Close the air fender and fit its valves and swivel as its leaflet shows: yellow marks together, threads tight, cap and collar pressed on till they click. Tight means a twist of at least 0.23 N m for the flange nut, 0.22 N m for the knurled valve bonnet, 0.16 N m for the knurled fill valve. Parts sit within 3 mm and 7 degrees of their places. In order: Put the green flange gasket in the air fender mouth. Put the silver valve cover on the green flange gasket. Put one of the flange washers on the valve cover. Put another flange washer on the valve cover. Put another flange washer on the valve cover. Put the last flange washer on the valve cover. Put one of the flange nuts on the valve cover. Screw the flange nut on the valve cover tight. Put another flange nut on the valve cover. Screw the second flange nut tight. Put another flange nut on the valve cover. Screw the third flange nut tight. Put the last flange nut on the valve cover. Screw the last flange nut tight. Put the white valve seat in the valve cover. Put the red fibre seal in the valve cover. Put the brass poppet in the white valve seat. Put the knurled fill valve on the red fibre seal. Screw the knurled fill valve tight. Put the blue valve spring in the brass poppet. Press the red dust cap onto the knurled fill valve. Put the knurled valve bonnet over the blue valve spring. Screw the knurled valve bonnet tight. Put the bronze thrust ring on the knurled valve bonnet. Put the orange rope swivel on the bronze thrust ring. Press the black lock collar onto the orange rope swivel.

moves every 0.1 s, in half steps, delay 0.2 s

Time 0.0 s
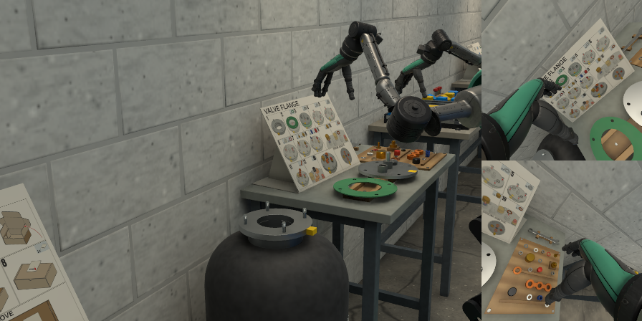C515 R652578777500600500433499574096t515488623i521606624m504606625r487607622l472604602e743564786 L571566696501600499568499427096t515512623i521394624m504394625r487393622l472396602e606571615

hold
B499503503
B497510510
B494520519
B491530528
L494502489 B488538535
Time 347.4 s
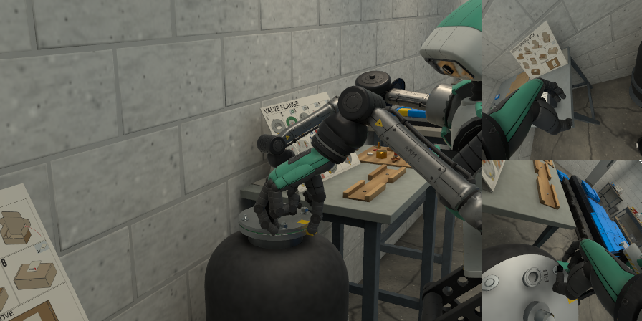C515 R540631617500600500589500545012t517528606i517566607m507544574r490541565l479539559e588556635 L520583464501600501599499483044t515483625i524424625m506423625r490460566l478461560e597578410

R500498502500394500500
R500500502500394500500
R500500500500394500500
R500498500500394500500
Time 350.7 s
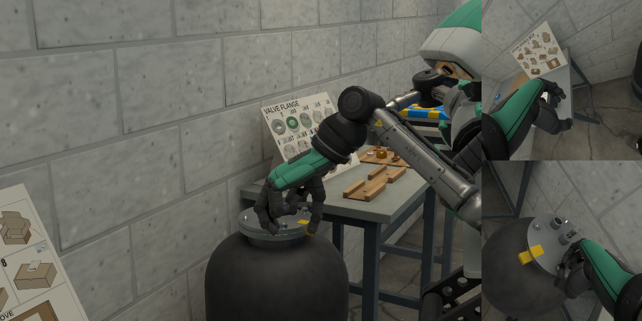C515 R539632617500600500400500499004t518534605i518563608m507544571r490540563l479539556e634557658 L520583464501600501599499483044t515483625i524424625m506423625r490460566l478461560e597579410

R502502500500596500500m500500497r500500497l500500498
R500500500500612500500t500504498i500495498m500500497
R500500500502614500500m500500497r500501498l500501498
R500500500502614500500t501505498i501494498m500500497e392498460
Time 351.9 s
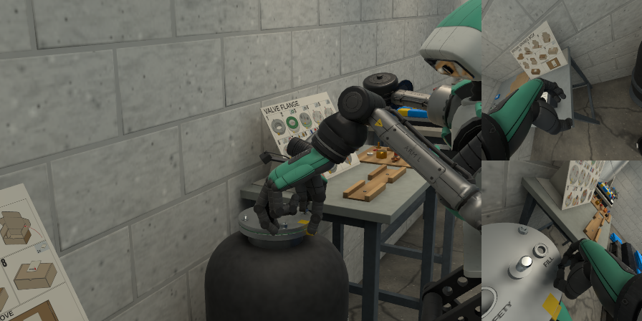C515 R539632617500600500538500592005t518533606i518561607m507545562r490542557l478541551e593556640 L520583464501600501599499483044t515483625i524424625m506423625r490460566l478461560e597579410

R502500502500612500500
R502500502500612500500
R502500502500612500500
R502500502500614500500
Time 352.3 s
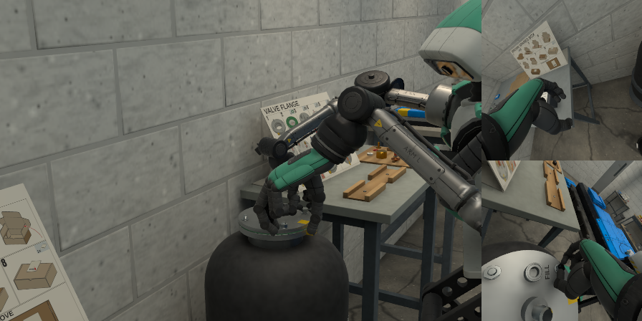C515 R539632616500600501593500536005t518533606i518561608m507545562r490542556l478541551e587556635 L520583464501600501599499483044t515483625i524424625m506423625r490460566l478461560e597579410

R504502503500614500500e536512536
R504502503500614500500
R504502503500612502500
R504502503500612502500
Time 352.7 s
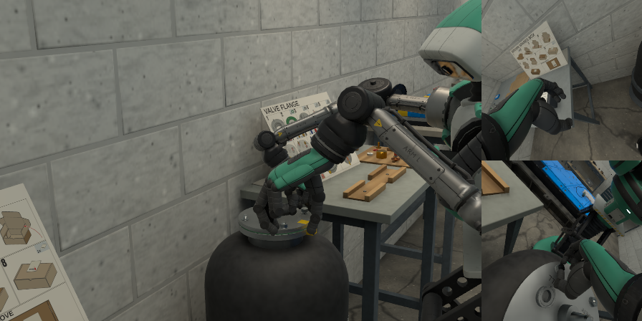C515 R539632617501600501591500458005t517533606i518561608m507545562r490542556l478541551e591560639 L519583464501600501599499483044t515483625i524424625m506423625r490460566l478461560e597579410

R504502503500612502500
R504502503500614502500
R504502501500614502500
R504502501500614502500
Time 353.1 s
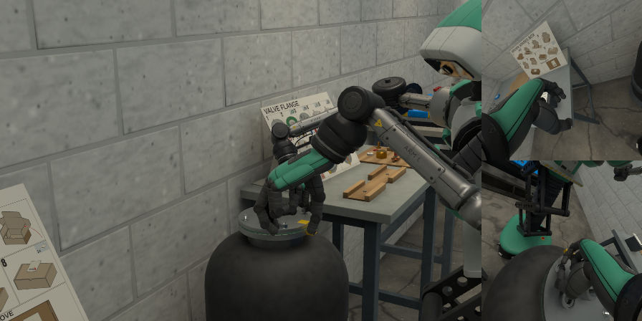C515 R539632617501600501533500406005t516533606i518561608m507545562r490542556l478541551e605561649 L520583464501600501599499483044t515483625i524424625m506423625r490460566l478461560e597579410

R504500501499596504500
R502500498497554504500
R502500498497518504500
hold
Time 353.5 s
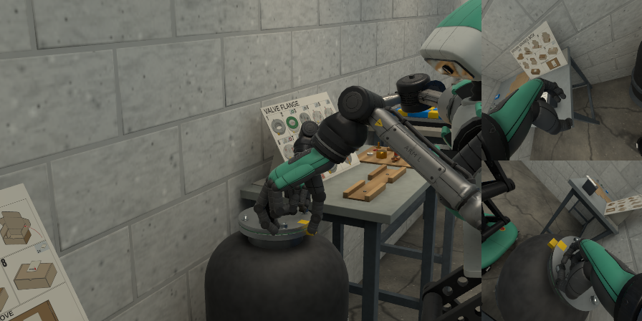C515 R539632617501600500458501409004t516534606i518562608m507545562r490542556l478541551e623560657 L520583464501600501599499483044t515483625i524424625m506423625r490460566l478461560e597579410

hold
R500500498502494500500t502504498i500497499
R500500498502486500500t500501500i500499500
R500498498500468502500t500499500i500501500
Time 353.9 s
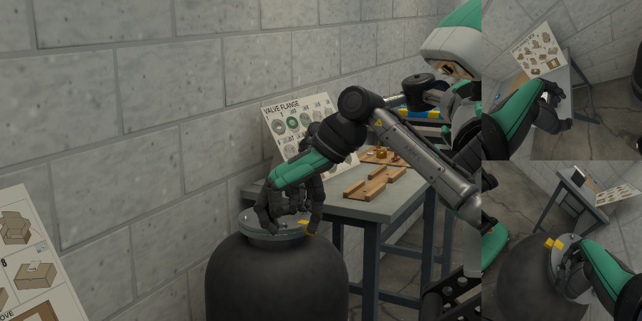C515 R539632617500600499450499413004t516534606i518562608m507545562r490542556l478541551e626560657 L520583464501600501599499483044t515483625i524424625m506423625r490460566l478461560e597579410

R500498500500448502500t500498500i500502500
R500496500500422500500t500497500i500503500e437502479
R498494500500404500500t500495501i499504500m500499503r500499502l500499501
R498494500500394500500t500496500m500499506r500499504l500499503
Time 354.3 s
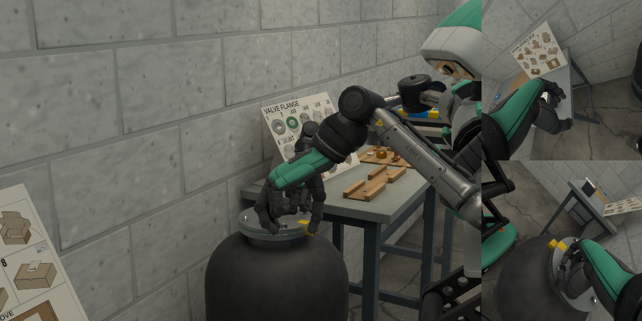C515 R539632617500600499470499405006t516533606i518562608m507545562r490542556l478541551e621561656 L520583464501600501599499483044t515483625i524424625m506423625r490460566l478461560e597579410

R500496500500392500500t501497500l501497504
R500496498500392500500m500500506r500499506l501499505
R500498500502394500500m500500506e429496449
R500498500502392500500t500499500r500499504l500500503
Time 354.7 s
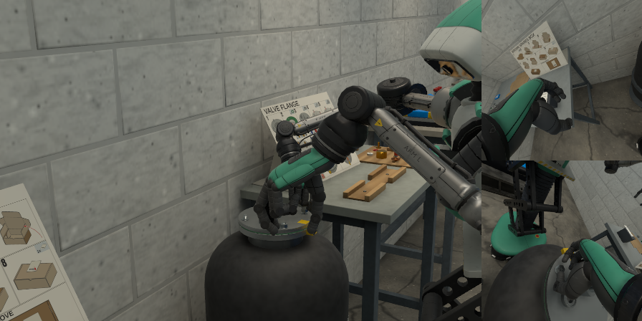C515 R539631617500600499540499408012t517528606i517566608m507544568r490541559l478540554e604562649 L520583464501600501599499483044t515483625i524424625m506423625r490460566l478461560e597579410

R500498500502392500500r500500502
R500500500502392500500m499500501r500500502l500500502
R502500502502392500500e471480470
R502498502502392500500m500500501
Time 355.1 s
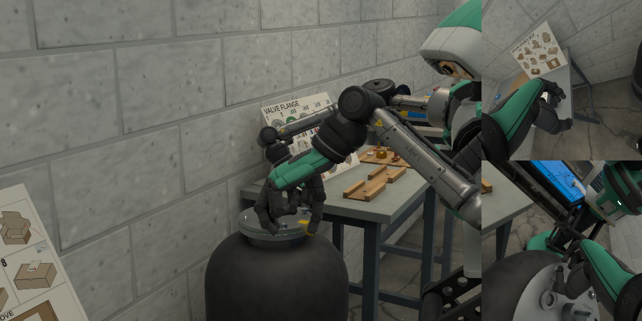C515 R539631617500600499592500461013t517527606i517566608m507544573r490540564l479539558e592561640 L520583464501600501599499483044t515483625i524424625m506423625r490460566l478461560e597579410

R500498502502392500500
R500500502502394500500
R500500502502394500500
R500500502502392500500e520466514
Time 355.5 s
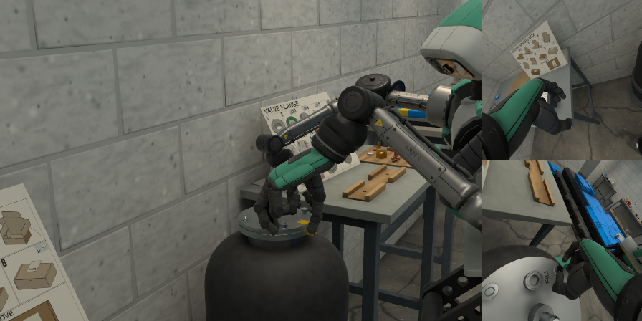C515 R540631617500600500593500536013t517527606i517567608m506544574r490540566l478539559e588557636 L520583464501600501599499483044t515483625i524424625m506423625r490460566l478461560e597578410

R500500500500392500500
R502498500500394500500
R502498502500396500500
R502498502500394500500e557476540
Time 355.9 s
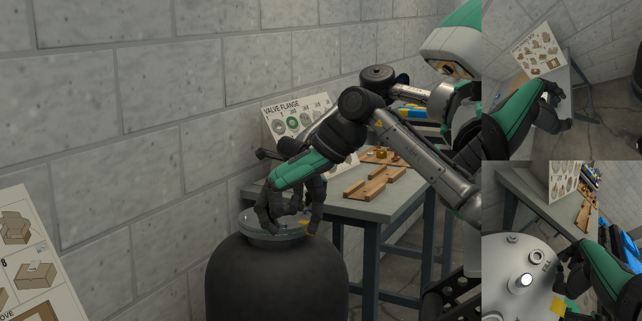C515 R539631617500600500541500591013t517527606i517567608m507544574r490540566l478539559e592551638 L520583464501600501599499483044t515483625i524424625m506423625r490460566l478461560e597579410

R500500500500394500500e570492549
R500500498498394502500e588514558
R502502500498394502500e602536559 Le500504500
R500502500498394502500e608542552
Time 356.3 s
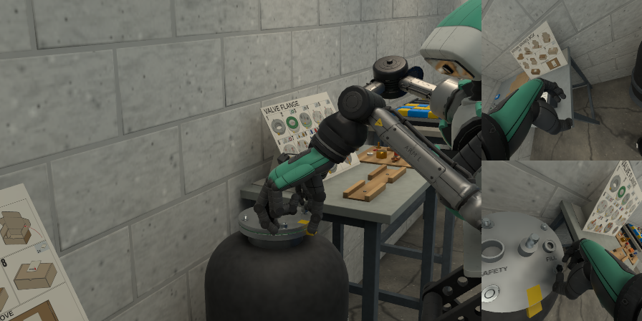C515 R539631617500600501467499594013t517527606i517567608m507544574r490540566l478539559e603547646 L520583464501600501599499483044t515483625i524424625m506423625r490460566l478461560e597578410

R500504502500394502500e606542540 Le502496498
R502508500498398502500e593544527
R500504502498404502500e574528517
R499504504498434502500
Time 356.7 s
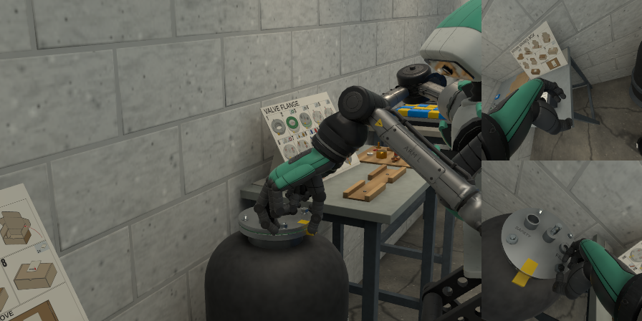C515 R539632617500600500411500545013t517527606i517567608m507544574r490540566l478539559e624555657 L520583464501600501599499483044t515483625i524424625m506423625r490460566l478461560e597579410

hold
hold
hold
Rt500502500i500498500
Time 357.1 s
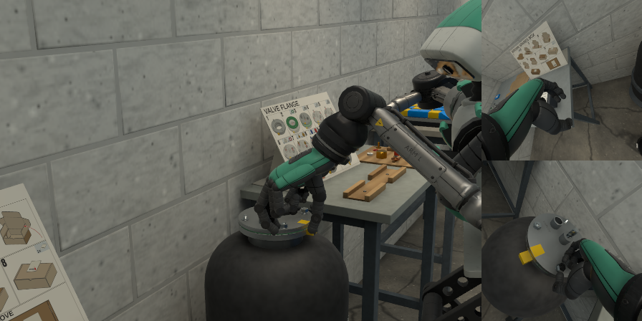C515 R539632617500600501400500499013t517527606i517567608m507544574r490540566l478539559e634558659 L520583464501600501599499483044t515483625i524424625m506423625r490460566l478461560e597578410

R500500500500500500500t501505500i501495500
Ri501495500
Rt500504500i501495500
Ri500499500
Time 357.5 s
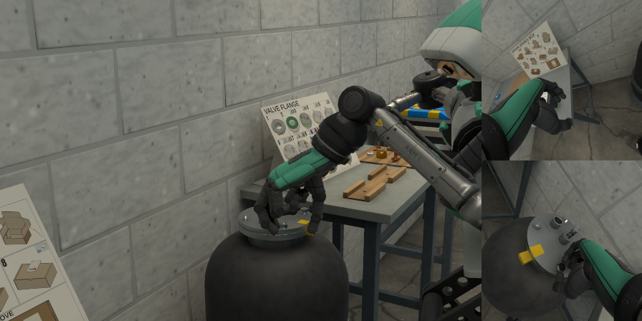C515 R539632617500600500400500500010t517529606i517565608m507544574r490540566l478539559e634558659 L520583464501600501599499483044t515483625i524424625m506423625r490460566l478461560e597578410

hold
Rt500502500
Rt500503500
hold
Rt500498500i500498499
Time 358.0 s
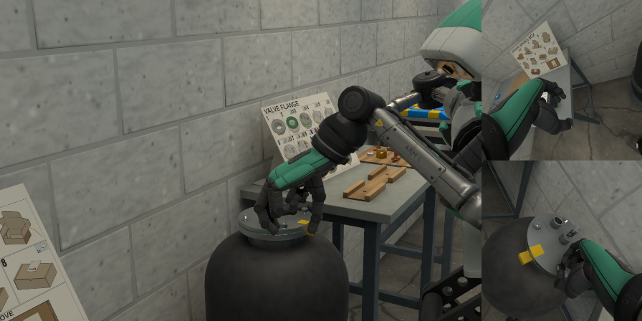C515 R539632617500600500400500500004t517534607i518562608m507544574r490540566l478539559e634558659 L520583464501600501599499483044t515483625i524424625m506423625r490460566l478461560e597578410

Rt500501499i500496498m500500499r500500499
Rt501502498i501495497m500500497r500500497l500500498
R502500500500502500500t500504498i501494498
R502500500500536500500i501494497m500500497r500500497l501500497e492516500
R502500500500578500500t500505498i501493497m500500497r500500497
R502500500500606500500m500500497l501501498
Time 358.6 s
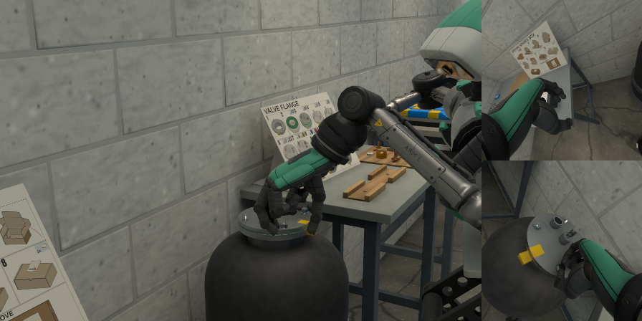C515 R539632617500600500400500500004t518534606i518562608m507544572r490540563l478539558e634558659 L520583464501600501599499483044t515483625i524424625m506423625r490460566l478461560e597578410

R502500500502614500500m500500497r500500497l501501498
R502500500502616500500m500500497l500501498e391496464
R502500500502614500500m500500497r500501497l500500498e392494456
R502500500502614498500m500500497l500500498
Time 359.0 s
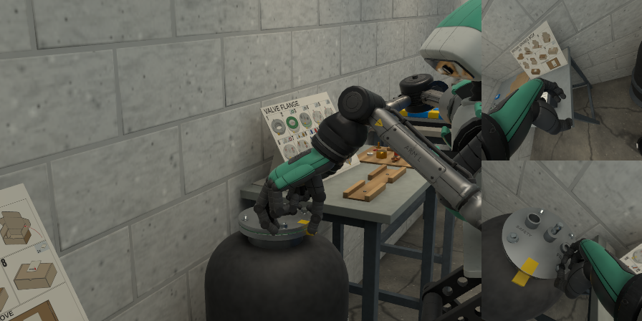C515 R539632617500600500420500561004t518534606i518562608m507544568r490540561l479540555e622560656 L520583464501600501599499483044t515483625i524424625m506423625r490460566l478461560e597578410

R502500500502612498500e411508448
R502502500500612498500t500506497m500501498r500501498l500501498e421492446
R502502500500612498500e432466444
R502500500502612500500e445466448
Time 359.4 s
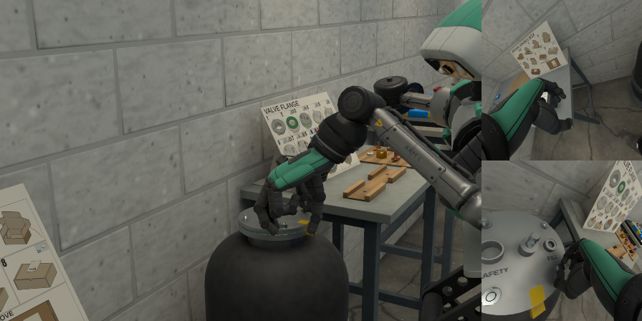C515 R539632617500600500490500599004t518533606i518561608m507544565r490541558l479540552e601561647 L520583464501600501599499483044t515483625i524424625m506423625r490460566l478461560e597578410

R502500500502612500500m500500499r499501499e456476455
R500500502500612500500
R500500502500612500500
R502500502500612500500e496526499
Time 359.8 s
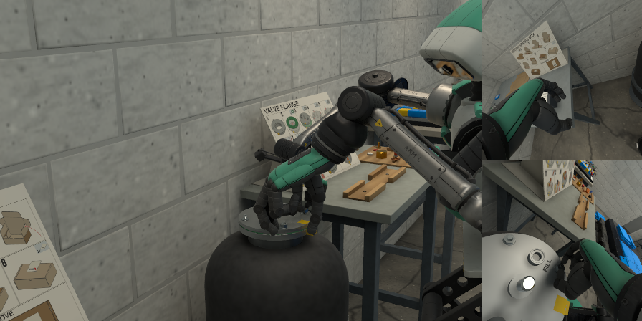C515 R539632617500600501564499576005t518533606i518561608m507545563r490542556l478541551e589555637 L520583464501600501599499483044t515483625i524424625m506423625r490460566l478461560e597578410

R502500502500612500500
R502500502500612502500
R502502502500612502500
R502502502500614502500
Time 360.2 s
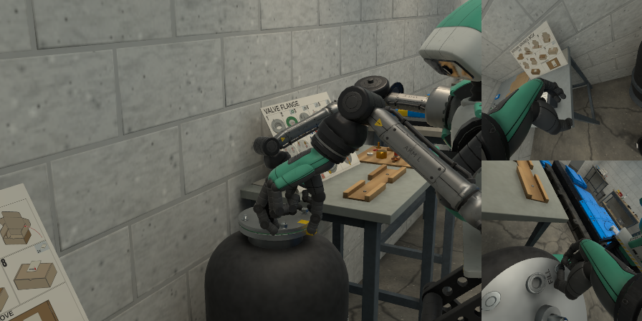C515 R539632617501600501600499507005t517532606i518560608m507545563r490542556l478541551e587559636 L520583464501600501599499483044t515483625i524424625m506423625r490460566l478461560e597578410

R502502502500614502500
R504502503500612502500
R504502503500612502500
R504502503500614502500
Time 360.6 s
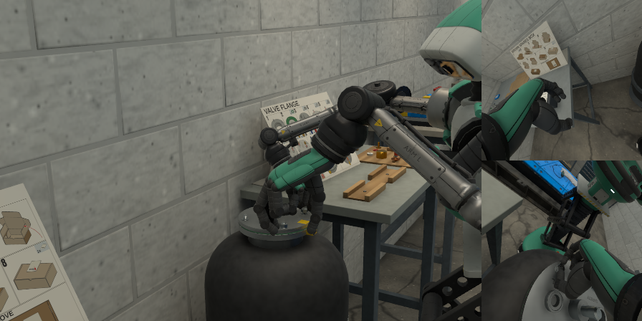C515 R539632617501600501574500433005t517532606i518560608m507545563r490542556l478541551e595563643 L520583464501600501599499483044t515483625i524424625m506423625r490460566l478461560e597578410

R504502503500614502500
R504502503500612502500e600490542
R504500503502610502500
R502500500499578504500
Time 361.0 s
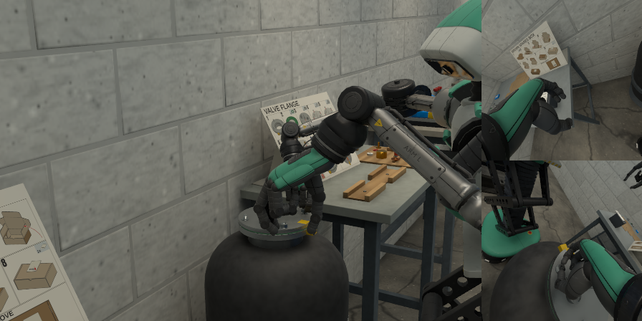C515 R539632617502600500503500400005t516533606i518560608m507545563r490542556l478541551e612563653 L520583464501600501599499483044t515483625i524424625m506423625r490460566l478461560e597578410

hold
hold
R502500500502500502500
hold
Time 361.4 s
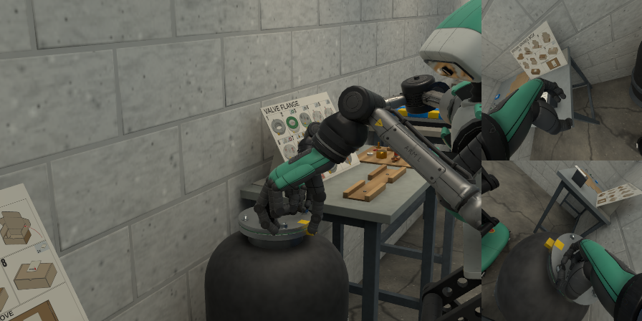C515 R539632617501600499451500413005t516533606i518561608m507545563r490542556l478541551e625561657 L520583464501600501599499483044t515483625i524424625m506423625r490460566l478461560e597579410

hold
R502500500500494500500t503505498i501495498r500501500
R502500500500486500500t501502499i500498499
R500498500500468502500t500499500i500501500r500499500
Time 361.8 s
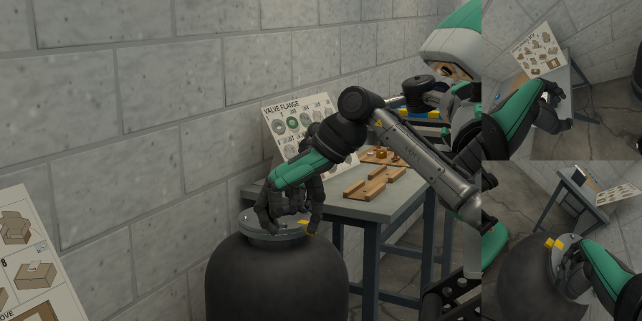C515 R539633617500600500450500413005t516533606i518561608m507545563r490542556l478541551e626561658 L520583464501600501599499483044t515483625i524424625m506423625r490460566l478461560e597579410

R500498500500448502500r500499500
R500496500500424500500t499497500i500502500
R500496500500404500500t500496500i500504500m500500501r500500501l500500501e419500468
R498494498500394500500t500495500i499504499m500499504r500500503l500500502
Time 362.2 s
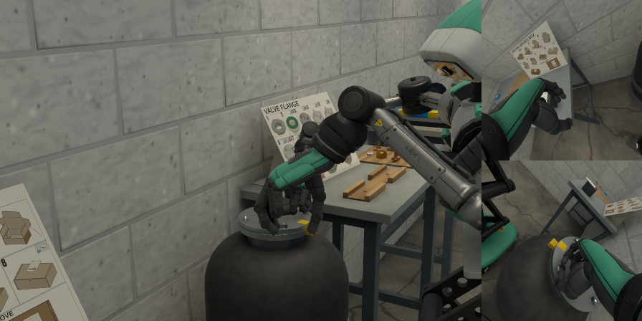C515 R539632617500600499470499405005t517533606i518562608m507545563r490542556l478541551e621562657 L520583464501600501599499483044t515483625i524424625m506423625r490460566l478461560e597579410

R498492498500392500500i499503500m500498507r500499503l500499503
R500498498500392500500m500499507r500499507l501498506
R500498500502392500500t501499500m500500506
R500498500502394500500m500501504l500500503
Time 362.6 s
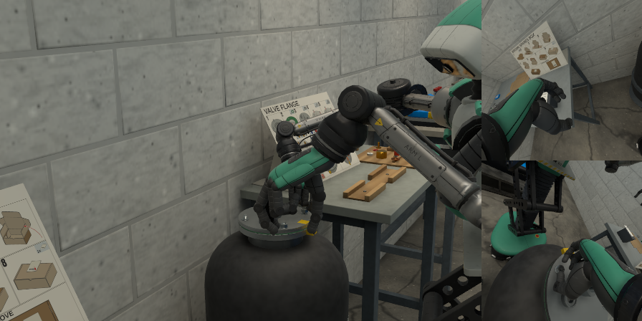C515 R539631617500600499540499408012t516528606i517566608m507544567r490541558l478541553e604563649 L520583464501600501599499483044t515483625i524424625m506423625r490460566l478461560e597578410

R500498500502394500500m500500503r500500502l500500502
R500498500502392500500r500500502e460484464
R500500500502392500500e468468467
R500500502502392500500l501500501e477458473
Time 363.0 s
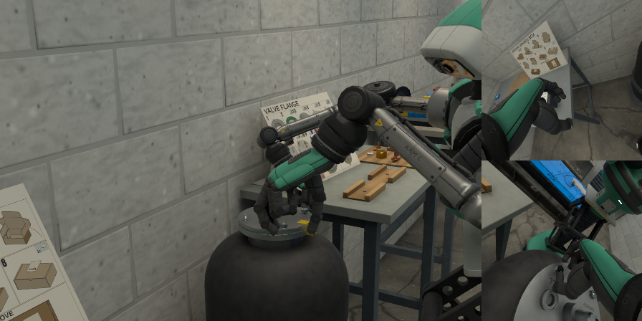C515 R539631617500600499592500461013t517527606i517566608m507544573r490541564l478540558e592563640 L520583464501600501599499483044t515483625i524424625m506423625r490460566l478461560e597578410

R500498502502392500500
R502498502502392500500
R502498502502394500500
R500498502502394500500
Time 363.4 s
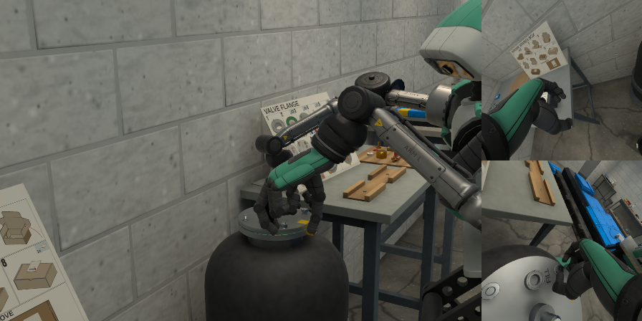C515 R539631617500600500593500536013t517527606i517566608m507543574r490541566l479539559e587556635 L520583464501600501599499483044t515483625i524424625m506423625r490460566l478461560e597578410

R500500500500394500500e529464520
R500500500500394500500e540476533
R500498500500394500500
R500500500500394500500
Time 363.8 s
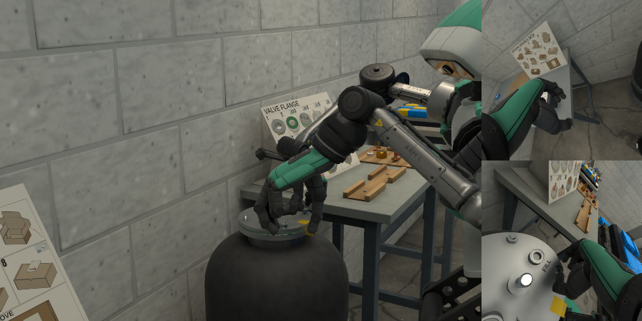C515 R539631617500600500542500591013t517527606i517566608m507543574r490541566l479539559e591550638 L520583464501600501599499483044t515483625i524424625m506423625r490460566l478461560e597578410

R502500500500394502500
R502500500498394502500e588518560
R502500500498394500500e602536561 Le500504500
R500502502500394500500e609546554
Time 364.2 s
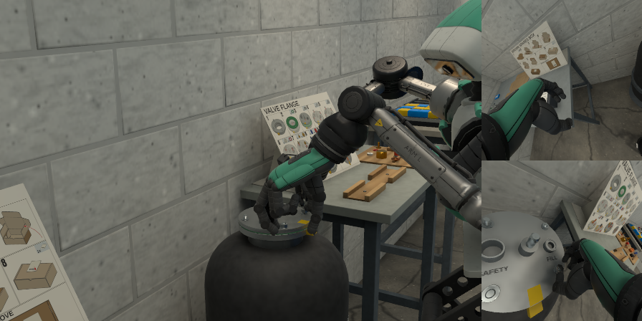C515 R539631617500600501467499594013t517527606i517566608m507543574r490541566l479539559e603547646 L520583464501600501599499483044t515483625i524424625m506423625r490460566l478461560e597578410

R500504500500394502500e608544542
R502510500498398502500
R500506502498404502500
R497502504498434502500
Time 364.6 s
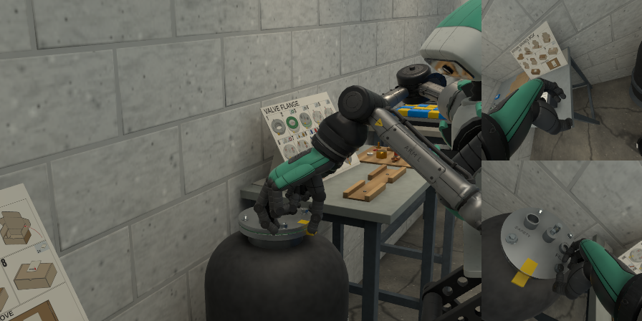C515 R539632617501600501411500545013t517527606i517566608m507543574r490541566l479539559e624555657 L520583464501600501599499483044t515483625i524424625m506423625r490460566l478461560e597579410

hold
hold
hold
Rt500501501i500498500
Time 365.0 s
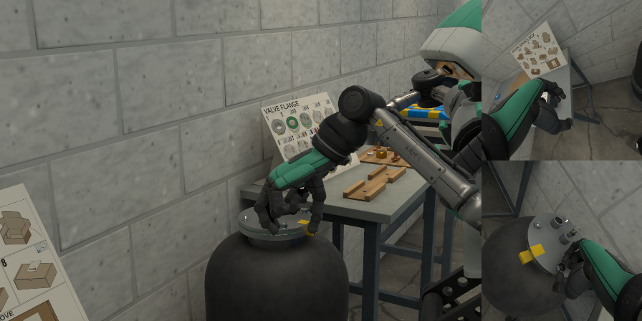C515 R539632617500600501400500499013t517527606i517566608m507543574r490541566l479539559e633557658 L520583464501600501599499483044t515483625i524424625m506423625r490460566l478461560e597579410

Rt500504501i501495500
hold
Rt500504500i501494500
Ri500499500
Rt500502499
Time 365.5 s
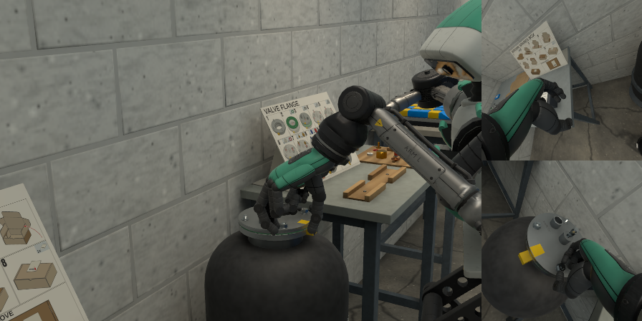C515 R539632617500600500400500500008t517530607i518563608m507543574r490541566l479539559e633557658 L520583464501600501599499483044t515483625i524424625m506423625r490460566l478461560e597579410

Rt500502500i500500499
Rt500503500
Rt500503500
Rt500503500
Rt500499499i500498499
Rt501502498i501495498m500500498r500500498l500500499
R500500500500502500500m500500497r500500497l500500497
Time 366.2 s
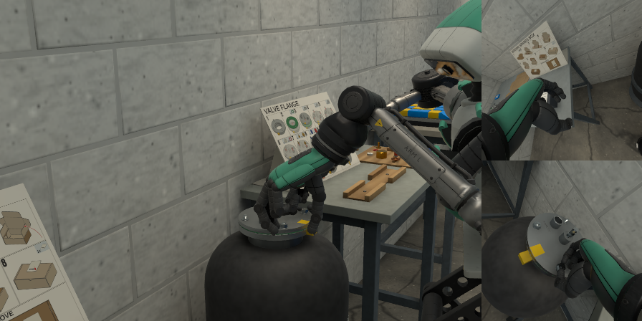C515 R539632617500600500400500500003t517535607i518563608m507543574r490541566l479539559e633557658 L520583464501600501599499483044t515483625i524424625m506423625r490460566l478461560e597579410

R502500500500534500500t501503498i501494497m500500497e488514498
R502500498500578500500t501504498m500500497r500500497
R502500500500606500500t500505498i501493497m500500497r500500497l501500498
R500500500502614500500m500500497l501501498
R500500500502614500500m500500497r500500497l501501498
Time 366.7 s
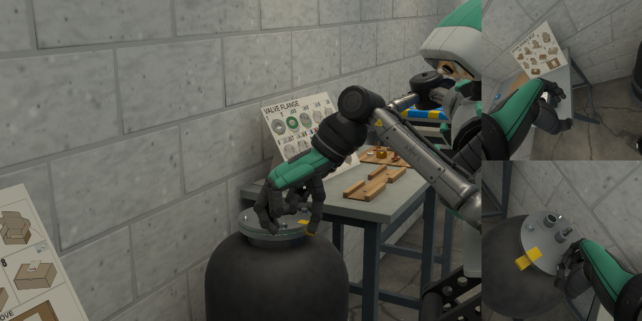C515 R539633617500600500403500525003t518534606i518562608m507543570r490541563l479539557e630559658 L520583464501600501599499483044t515483625i524424625m506423625r490460566l478461560e597578410

R502500500502614500500m500500497l500500498e394496457
R502500500502614500500m500500497r500501497l500500498
R502500500502614498500e411506448
R502502500500612498500m500501498r500501498l500501498e425500448
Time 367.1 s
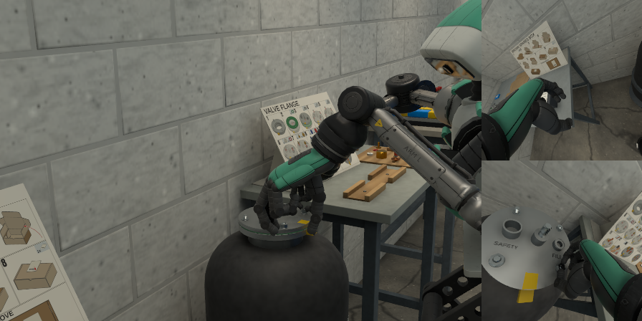C515 R539632617499600499451500587004t518534606i518562608m507543567r490541559l479540554e610559652 L520583464501600501599499483044t515483625i524424625m506423625r490460566l478461560e597579410

R502502500500612498500e433478446
R502500500502612498500e442470446
R502500502502612498500t500506497m500501499r499501499l500501499e458482457
R502500502500612500500e470492467
